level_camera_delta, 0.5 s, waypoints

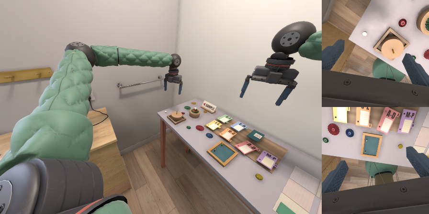R 410 212 397, 0 100 0, 82 0 -57, 110. L 85 333 744, -1 100 -1, 82 0 -57, 110. Camera 524, 0 54 84, 100 0 0

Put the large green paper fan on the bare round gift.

R499500500500500500500 L527514508501500499500
